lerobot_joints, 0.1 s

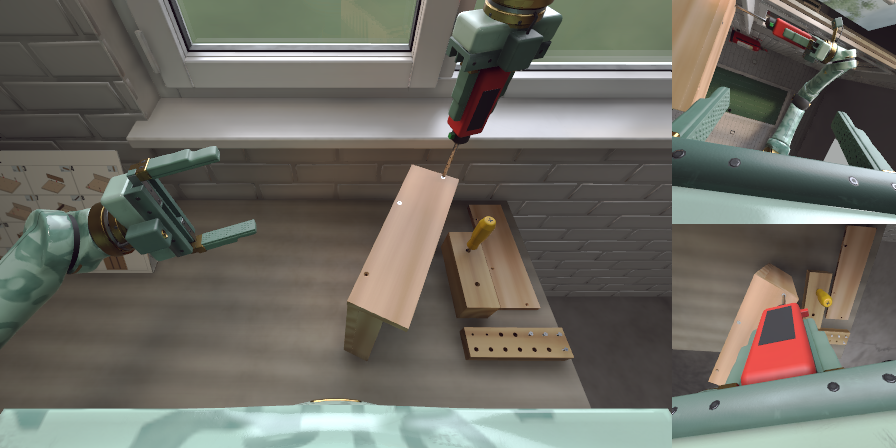R joints 113 36 -105 88 140 -106 -113, 504 -198 433, 1 0 -100, 29 -96 0, 42. L joints -1 48 -12 124 148 -49 32, 359 133 405, 25 -96 12, 14 16 98, 110. Torso joints 437. Base. Head 0 55. Camera 108 0 703, 57 0 -82, 0 -100 0
{"right_j1.pos": 113.2, "right_j2.pos": 35.7, "right_j3.pos": -104.7, "right_j4.pos": 88.1, "right_j5.pos": 139.6, "right_j6.pos": -106.2, "right_j7.pos": -113.4, "right_grip.pos": 38, "left_j1.pos": -0.6, "left_j2.pos": 48.1, "left_j3.pos": -11.8, "left_j4.pos": 124.1, "left_j5.pos": 147.6, "left_j6.pos": -49.1, "left_j7.pos": 32.3, "left_grip.pos": 100, "t1.pos": 436.9, "forward.pos": 0.0, "left.pos": 0.0, "turn_left.pos": 0.0, "pan.pos": 0.0, "tilt.pos": 55.0}

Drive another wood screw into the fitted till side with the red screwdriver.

{"right_j1.pos": 115.3, "right_j2.pos": 37.4, "right_j3.pos": -104.6, "right_j4.pos": 90.0, "right_j5.pos": 141.6, "right_j6.pos": -107.8, "right_j7.pos": -112.2, "right_grip.pos": 29, "left_j1.pos": -0.8, "left_j2.pos": 48.2, "left_j3.pos": -11.6, "left_j4.pos": 124.3, "left_j5.pos": 147.6, "left_j6.pos": -49.1, "left_j7.pos": 32.2, "left_grip.pos": 100, "t1.pos": 437.0, "forward.pos": 0.1, "left.pos": 0.0, "turn_left.pos": 0.0, "pan.pos": -0.1, "tilt.pos": 55.0}
